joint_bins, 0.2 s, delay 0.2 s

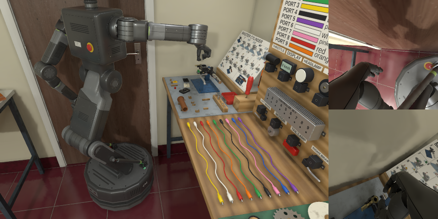R joints 83 53 -98 86 53 -53 61, 585 -336 969, 2 -1 -100, 98 -21 2, 8, tips 18 30 106, 18 64 108, 7 43 74, -10 41 66, -21 39 60. L joints -44 6 1 77 3 -39 89, -70 258 531, -11 -55 -83, 5 -84 54, 96, tips 15 12 123, 21 -106 124, 4 -106 125, -13 -107 122, -28 -104 102. Torso joints 383. Base. Camera -740 -973 1484, 68 50 -54, 59 -81 0

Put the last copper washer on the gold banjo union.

129 149 127 153 132 135 109 26 128 128 128 128 129 128 128 128 128 128 128 128 128 128 128 128 128 128 128 128 128 128 255 128 128 128 128 128 128 128 128 128 128 128 128 128 128 128 128 128 128 128
